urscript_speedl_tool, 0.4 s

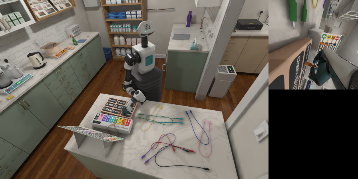R -202 958 743, -88 47 2, -2 0 -100, 4, tips 17 33 107, 18 61 108, 7 44 70, -10 41 65, -21 39 58. Base. Camera 1898, -6 68 73, 100 9 0

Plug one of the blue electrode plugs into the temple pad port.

speedl(in_tool([-0.002, 0.001, -0.004, 0.00, 0.00, 0.00]), a=5)
rq_move(239)
set_thumb([0.000, -0.001, -0.002])
set_index([0.000, -0.002, 0.000])
set_middle([-0.002, -0.001, 0.009])
set_ring([0.000, -0.002, 0.002])
set_little([0.000, 0.000, 0.000])
set_base([0.000, 0.000, 0.000])
